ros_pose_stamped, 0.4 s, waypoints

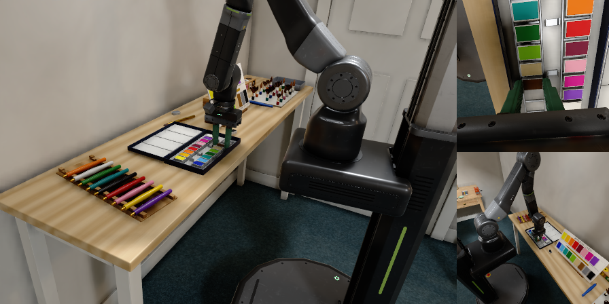R 396 -101 24, 0 0 -100, 99 -14 0, 31. Base. Camera 98 857 497, 24 -86 -45, -95 -31 7
pose: {position: {x: 0.3964, y: -0.1013, z: 0.0237}, orientation: {x: 0.755, y: 0.656, z: 0.002, w: 0.002}}
gripper: {position: 0.0306}
base: {forward: 0.0000, left: 0.0000, turn_left: 0.000}

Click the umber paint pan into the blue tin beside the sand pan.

pose: {position: {x: 0.3965, y: -0.1015, z: 0.0271}, orientation: {x: 0.755, y: 0.656, z: 0.000, w: 0.000}}
gripper: {position: 0.0006}
